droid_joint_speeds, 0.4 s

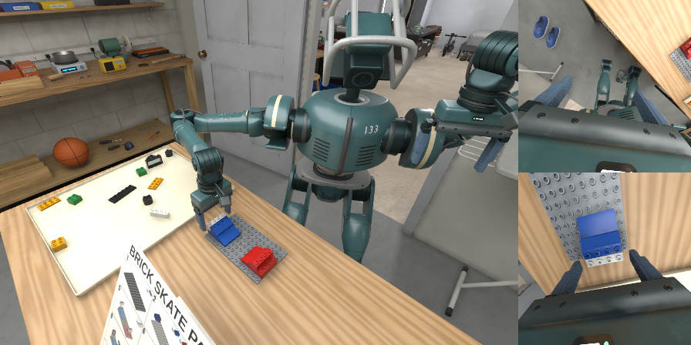R joints 72 82 -67 126 -89 96 -18, 341 -341 51, 0 0 -100, 88 -47 0, 85. L joints -18 135 62 111 -37 100 -122, 296 192 321, 0 0 -100, 0 -100 0, 110. Torso joints 267. Base. Camera 825 -71 626, -77 -21 -60, -26 97 0

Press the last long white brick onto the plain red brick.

[0.10, 0.19, 0.15, -0.21, 0.16, 0.17, 0.20, 0.25, 0.00, 0.00, 0.00, 0.00, 0.00, 0.00, 0.00, 0.00, 0.000, 0.000, 0.000, 0.000]
